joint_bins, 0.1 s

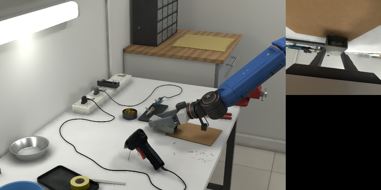R joints -84 11 113 -93 37 114, 511 677 39, 66 62 -42, -68 73 0, 63. Camera -877 1313 790, 85 -36 -38, -39 -92 0

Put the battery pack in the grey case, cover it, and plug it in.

128 128 128 128 128 128 46
